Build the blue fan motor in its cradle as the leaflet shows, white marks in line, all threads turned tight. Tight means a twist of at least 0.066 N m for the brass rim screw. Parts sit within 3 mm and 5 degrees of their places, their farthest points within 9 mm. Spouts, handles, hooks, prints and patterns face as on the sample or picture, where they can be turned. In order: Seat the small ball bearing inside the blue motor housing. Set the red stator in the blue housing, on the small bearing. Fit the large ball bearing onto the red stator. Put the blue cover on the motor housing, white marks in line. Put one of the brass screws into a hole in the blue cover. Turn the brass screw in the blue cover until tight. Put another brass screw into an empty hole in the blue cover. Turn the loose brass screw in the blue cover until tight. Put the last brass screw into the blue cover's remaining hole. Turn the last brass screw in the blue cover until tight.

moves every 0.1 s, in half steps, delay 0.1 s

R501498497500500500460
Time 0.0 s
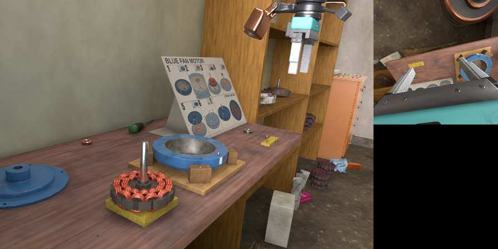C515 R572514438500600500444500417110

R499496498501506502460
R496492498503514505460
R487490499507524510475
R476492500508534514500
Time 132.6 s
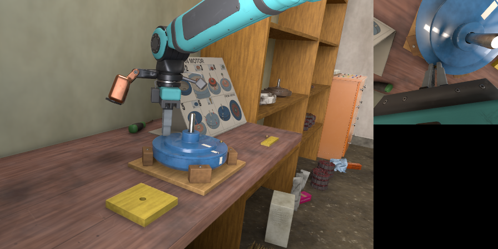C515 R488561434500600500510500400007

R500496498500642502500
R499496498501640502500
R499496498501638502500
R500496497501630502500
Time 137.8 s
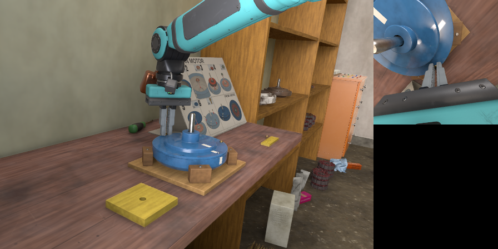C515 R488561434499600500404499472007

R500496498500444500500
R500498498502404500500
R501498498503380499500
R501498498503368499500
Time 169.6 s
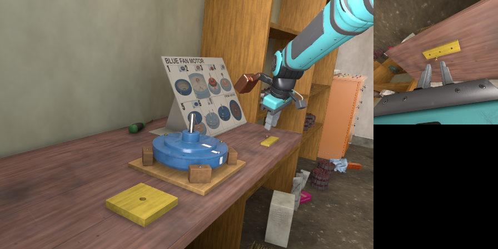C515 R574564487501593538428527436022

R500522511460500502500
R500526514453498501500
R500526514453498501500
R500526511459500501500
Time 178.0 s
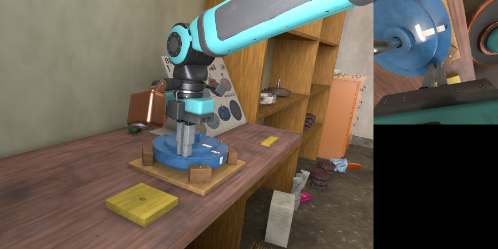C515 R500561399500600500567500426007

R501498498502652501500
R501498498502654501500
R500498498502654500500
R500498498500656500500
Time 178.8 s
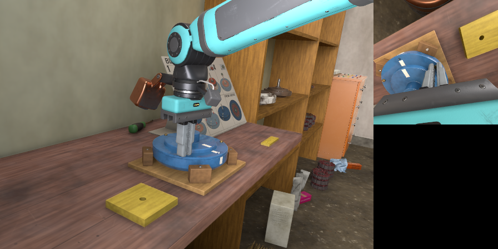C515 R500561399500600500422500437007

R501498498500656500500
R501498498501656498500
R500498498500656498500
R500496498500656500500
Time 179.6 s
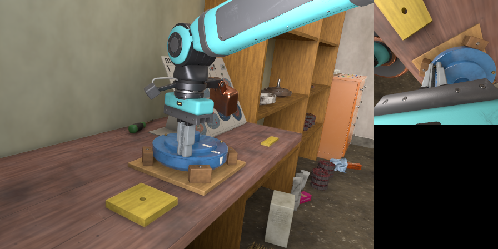C515 R501561399500600500444500583007

R499496497500654500500
R498496498500644500500
R500496498500628500500
R500496498500590502500
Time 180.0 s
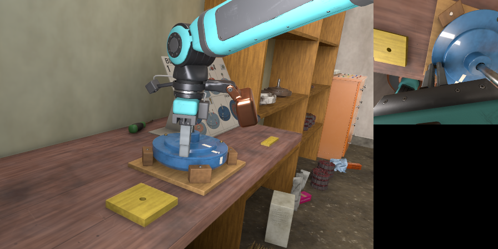C515 R501561399500600500513500599007

R499496498499546503510
R499496498498486501506
R499496498500436500500
R499496498500392500500
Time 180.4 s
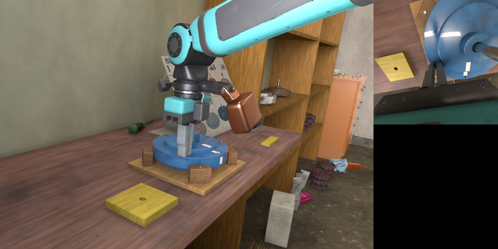C515 R501561399500600500555500584007

R499496498500366500500
R499496498500350500500
R502498498500344500500
R502498498500342500500
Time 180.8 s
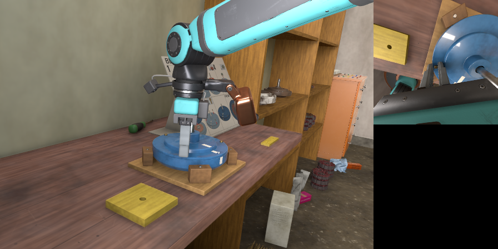C515 R500561399500600500496500600013

R502498499500344500500
R503498499500344500500
R501498498502344501500
R502498499501342502500
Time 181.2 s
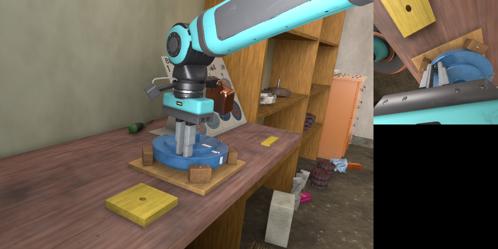C515 R500561399501600500423501564013

R502498499501342502500
R502498499500342500500
R502498498500344500500
R500498498500344500500
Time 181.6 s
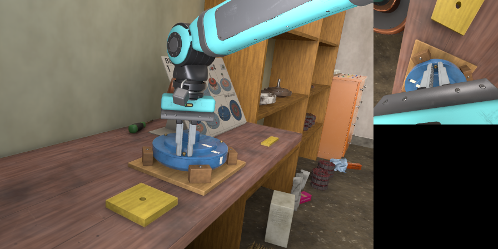C515 R500561399500600500400500496013

R501498498500344500500
R501498498500342500500
R501498499500342500500
R502498499500342500500
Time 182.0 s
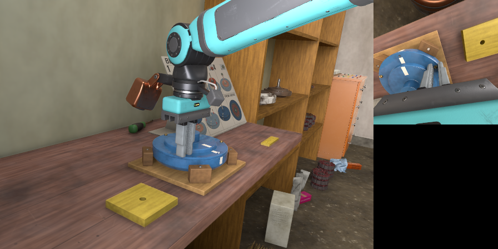C515 R500561399501600500445501417013

R502498499498344501500
R502498500498344500500
R502498500498344500500
R502498499500342500500
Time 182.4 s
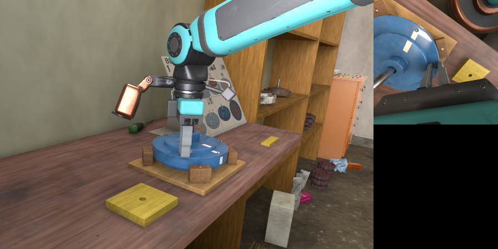C515 R501561399500600500525500403013

R501498498500342500500
R501498498500342500500
R502498499500346500500
R502498499499356498500
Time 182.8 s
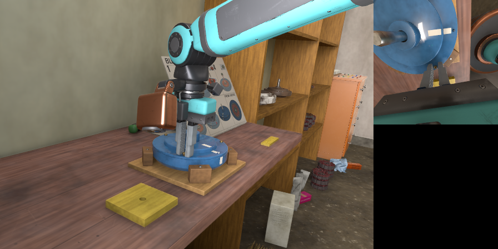C515 R501561399500600500589500454013

R501498498499372498500
R500496498500410498500
R500498498500448500500
hold
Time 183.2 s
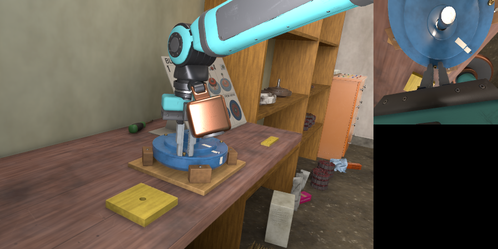C515 R501561399500600500597500523013

hold
hold
hold
R501496498500534500487
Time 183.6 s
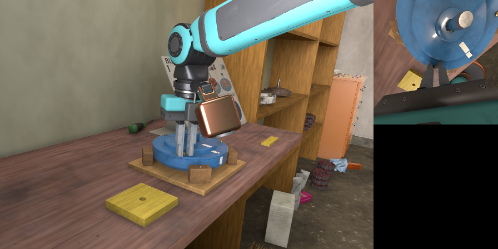C515 R501561399500600500595500532013

R501496498500568500500
R503496499500604500500
R502496498500626500500
R502496498500638500500
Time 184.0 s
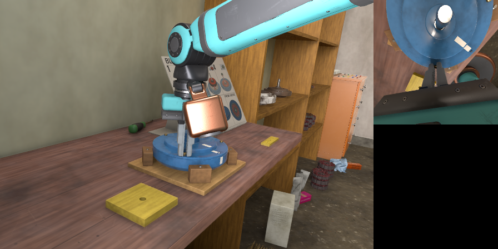C515 R501561399500600500600500506007

R502496500500642500500
R502496499500644500500
R502496499500646500500
R502496499503646500500
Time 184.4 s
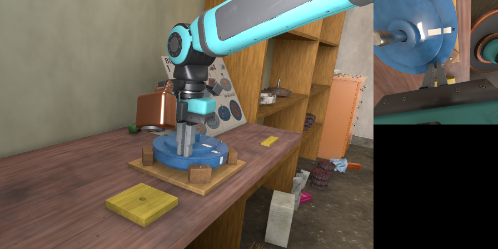C515 R501561399500600500583500445007

R501496498502646501500
R501496498502646501500
R503496499500646500500
R502496498500646500500
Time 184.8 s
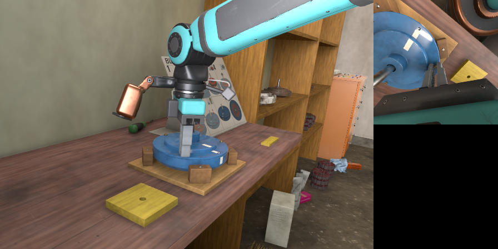C515 R501561399500600500520500402007

R502496498500646500500
R502496499502646499500
R502496499502646499500
R502496499502646499500
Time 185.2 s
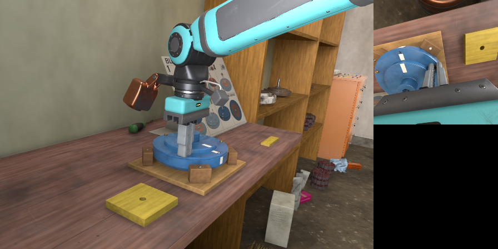C515 R501561399500600500438500422007

R501496498500646500500
R501496498500646500500
R503496499500646500500
R502496498500646500500
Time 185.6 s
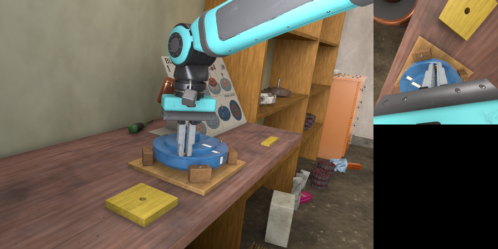C515 R501561399500600500401500488007

R502496498500646500500
R501496498500646500500
R501496497499646498500
R502496499499646498500
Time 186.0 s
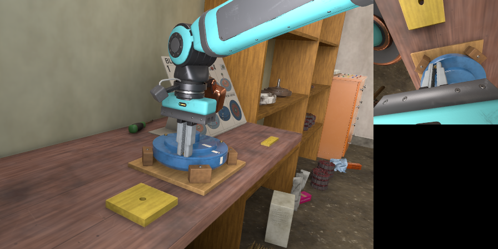C515 R501561399499600500416499554007

R501496498498646499500
R501496498500646500500
R501496498500644500500
R500496498500636500500
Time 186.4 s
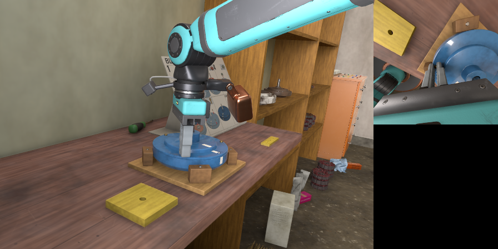C515 R501561399500600500487500599007

R502496498500620500500
R501496498498584500500
R502496499498542501510
R502496499498486501506
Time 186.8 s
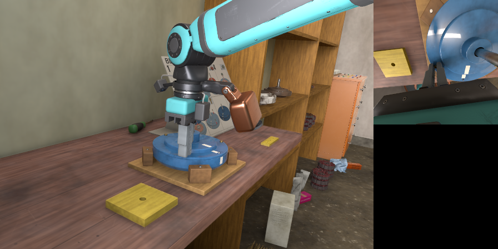C515 R501561399500600501546499589007

R502496499500436500500
R502496499500392500500
R499498498500366500500
R499498498500352500500
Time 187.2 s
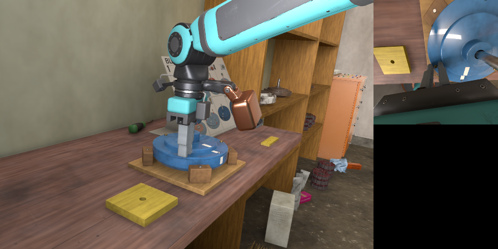C515 R501560399500600500533500594013

R500498498502346500500
R502498498502344500500
R502498499502344500500
R503498499500344500500
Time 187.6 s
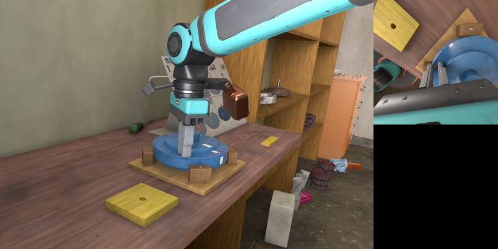C515 R501561399500600500456500590013

R501498498500342500500
R502498499500342500500
R501498497500342500500
R501498498501344502500
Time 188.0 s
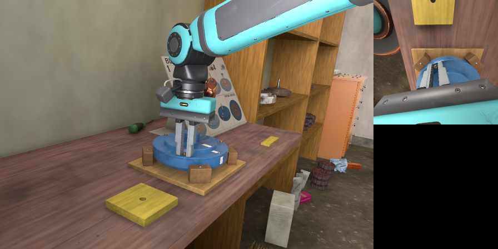C515 R501561399501600500404501527013

R502498498500344502500
R502498498500344502500
R501498498500342500500
R500498500500342500500
